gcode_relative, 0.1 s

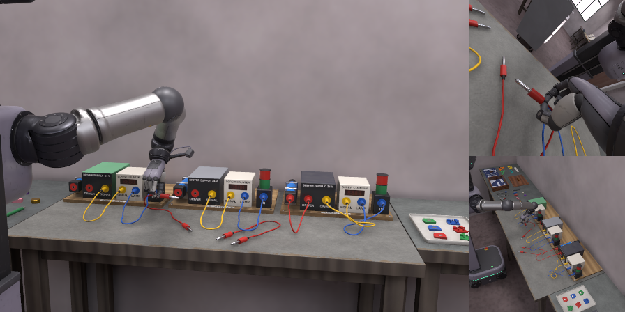R 436 -263 71, 0 -4 -100, -99 15 0, 0, tips 15 31 90, 16 43 91, 5 38 53, -9 36 47. Base. Camera -897 -689 469, 97 14 -19, 15 -99 1

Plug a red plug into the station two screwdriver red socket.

G91 G1 X6.9 Y-3.8 Z-3.0 A0.1 B-0.3 C11.3 S0.0
